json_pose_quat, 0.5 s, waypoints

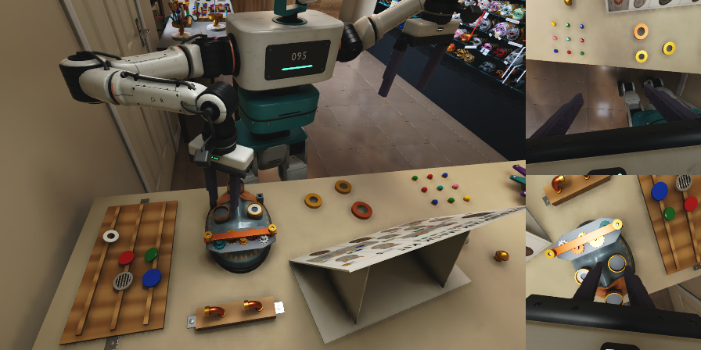R 403 -309 131, 5 -5 -100, -70 -72 0, 46. L 330 240 313, 0 0 -100, 0 -100 0, 128. Base. Camera 791 -383 610, -65 29 -70, 38 93 4
{"right": {"position": [0.403, -0.309, 0.131], "rotation": [0.013, 0.926, -0.375, 0.030], "gripper": 0.046}, "left": {"position": [0.330, 0.240, 0.313], "rotation": [0.001, 1.000, 0.001, 0.000], "gripper": 0.128}, "base": [0.000, 0.000, 0.000]}

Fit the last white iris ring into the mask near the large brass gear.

{"right": {"position": [0.366, -0.456, 0.109], "rotation": [0.101, 0.774, -0.616, 0.109]}, "left": {"position": [0.330, 0.241, 0.314], "rotation": [0.000, 1.000, 0.000, 0.000]}}
